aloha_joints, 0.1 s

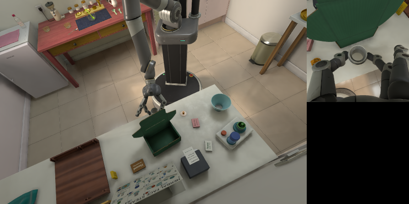R joints 31 42 21 127 -13 -31 86, 646 -36 104, 68 17 -71, 24 -97 0, 47, tips 0 -37 175, 30 107 171, 0 33 178, -30 104 173. Torso joints 775. Base. Camera 1082 171 951, -50 -23 -84, -19 97 -15
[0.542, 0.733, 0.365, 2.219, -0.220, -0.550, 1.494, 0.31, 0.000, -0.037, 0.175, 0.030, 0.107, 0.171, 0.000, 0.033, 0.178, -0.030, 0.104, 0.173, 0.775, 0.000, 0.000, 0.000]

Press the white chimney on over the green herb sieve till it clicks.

[0.566, 0.593, 0.415, 2.323, -0.212, -0.515, 1.519, 0.21, 0.000, -0.018, 0.170, 0.030, 0.106, 0.171, 0.000, 0.005, 0.169, -0.030, 0.105, 0.172, 0.775, 0.000, 0.000, 0.000]
